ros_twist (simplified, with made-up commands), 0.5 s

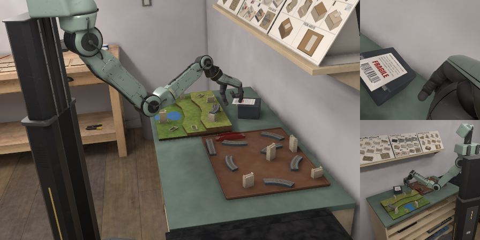R 592 485 126, 9 4 -100, 94 31 10, 30, tips 20 22 149, 20 90 150, 8 52 90, -14 49 79. Base. Camera 744 -1348 876, -21 88 -42, 98 20 -6

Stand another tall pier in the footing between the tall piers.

twist: {linear: {x: 0.160, y: -0.174, z: -0.010}, angular: {x: 0.03, y: -0.09, z: 0.01}}
gripper: {position: 0.030}
thumb: {thumb_x: 0.000, thumb_y: 0.000, thumb_z: 0.000}
index: {index_x: 0.000, index_y: 0.000, index_z: 0.000}
middle: {middle_x: 0.000, middle_y: 0.000, middle_z: 0.000}
ring: {ring_x: 0.000, ring_y: 0.000, ring_z: 0.000}
cmd_vel: {linear: {x: 0.000, y: 0.000}, angular: {z: 0.000}}
